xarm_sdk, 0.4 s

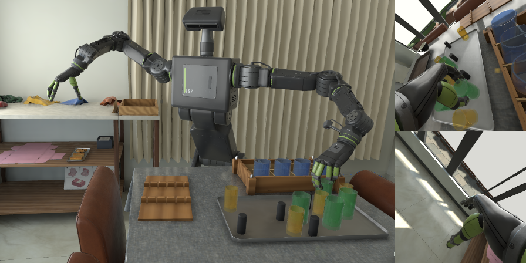R 355 -524 1008, 0 0 -100, 78 -63 0, 96, tips 15 -12 123, 21 106 124, 4 106 125, -13 107 122, -28 104 102. L 393 560 832, 0 0 -100, -78 63 0, 43, tips 15 -16 124, 24 -74 125, 6 -73 125, -10 -40 63, -21 -39 57. Base. Camera 1437 520 1219, -91 -35 -24, -37 93 4
right.set_servo_cartesian([354.7, -523.6, 1008.0, 179.9, 0.0, 51.3])
right.set_gripper_position(850)
right.move_thumb(15.0, -12.0, 123.1)
right.move_index(21.1, 105.7, 124.2)
right.move_middle(4.0, 106.3, 125.3)
right.move_ring(-12.5, 106.7, 121.6)
right.move_little(-28.1, 104.4, 102.2)
left.set_servo_cartesian([393.3, 559.9, 832.1, -179.9, 0.1, -129.0])
left.set_gripper_position(380)
left.move_thumb(14.6, -15.9, 124.4)
left.move_index(24.0, -74.3, 125.3)
left.move_middle(5.9, -73.3, 125.4)
left.move_ring(-9.6, -40.4, 63.5)
left.move_little(-21.0, -39.3, 57.3)
base.move(0.0, 0.0, 0.0)

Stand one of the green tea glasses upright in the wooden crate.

right.set_servo_cartesian([354.6, -523.7, 1007.9, 179.9, -0.1, 51.3])
right.move_thumb(14.9, -12.0, 123.1)
left.set_servo_cartesian([391.7, 558.5, 866.0, -179.9, 0.1, -129.0])
left.set_gripper_position(245)
left.move_thumb(15.8, -34.3, 120.5)
left.move_index(22.9, -63.2, 123.5)
left.move_middle(5.9, -64.3, 122.4)
left.move_ring(-9.6, -40.5, 58.5)
left.move_little(-20.8, -40.1, 53.5)
